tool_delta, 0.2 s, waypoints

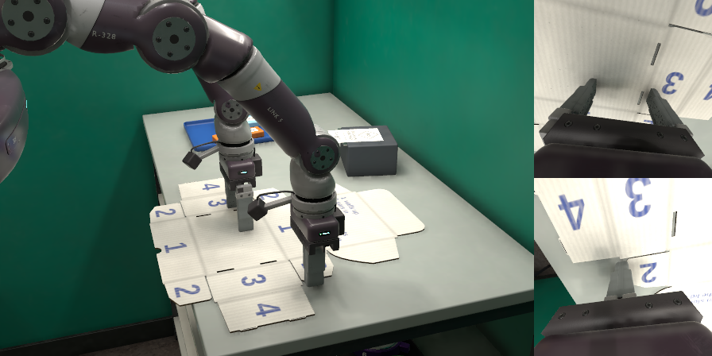R 56 573 825, 0 100 -1, -27 1 96, 0. L -74 571 1046, 0 100 0, -27 0 96, 90. Base. Camera 585, -2 43 90, 100 4 0

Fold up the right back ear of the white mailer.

R499506502498500500500 L500499511500500500501 B500500500
